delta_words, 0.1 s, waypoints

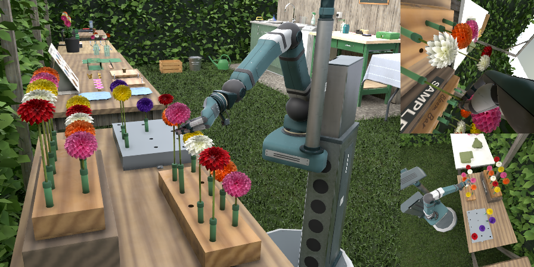R -57 377 1080, -91 37 -16, 15 -6 -99, 0, tips 16 39 125, 16 54 126, 6 44 68. Base. Camera 581, 0 34 94, 100 -1 0

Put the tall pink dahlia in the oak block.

R right 8 down 28 away 2 tipaway 0t501506498i501495498m500500501 B500500500
